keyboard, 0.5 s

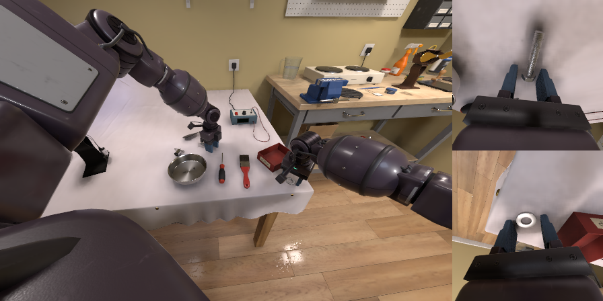R 255 459 375, 7 99 9, -78 0 63, 45. L -68 458 561, 0 100 -1, 52 1 85, 36. Camera 473, 0 65 76, 100 0 0

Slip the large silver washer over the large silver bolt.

R> f1 x45 L> a1 x36
